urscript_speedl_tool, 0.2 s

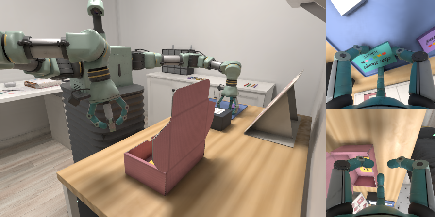R -154 253 538, 16 99 -2, -32 7 95, 35, tips 0 -25 133, 22 13 133, -22 13 133. L 380 377 1048, 0 100 -1, 55 1 83, 61, tips 0 37 146, 34 -19 146, -35 -20 146. Base. Camera 396, 0 33 94, 100 -1 0

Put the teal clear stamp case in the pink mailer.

speedl(in_tool([0.000, 0.000, 0.000, 0.00, 0.00, 0.00]), a=5) # right
rq_move(194) # right
set_thumb([0.000, 0.000, 0.000]) # right
set_index([0.000, 0.000, 0.000]) # right
set_middle([0.000, 0.000, 0.000]) # right
speedl(in_tool([-0.001, 0.000, -0.088, 0.00, 0.00, 0.00]), a=5) # left
rq_move(172) # left
set_thumb([0.000, 0.000, 0.000]) # left
set_index([0.000, 0.000, 0.000]) # left
set_middle([0.000, 0.000, 0.000]) # left
set_base([0.000, 0.000, 0.00])
